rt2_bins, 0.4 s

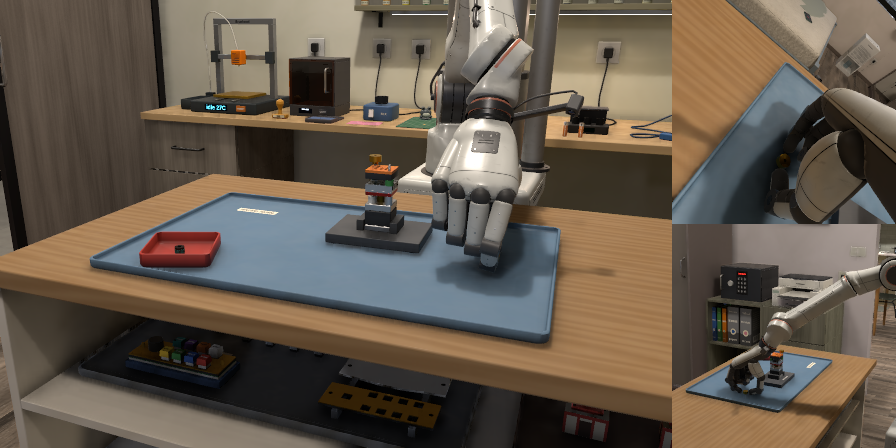R 694 204 4, -4 -1 -100, 99 11 -4, 14, tips 25 41 155, 25 91 156, 9 62 105, -14 57 94, -30 55 84. Base. Camera 1500 342 312, -87 -40 -30, -42 91 1

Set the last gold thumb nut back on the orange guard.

0 128 128 128 128 128 128 242 128 132 128 128 124 128 128 128 128 128 128 128 128 128 128 128 128 128
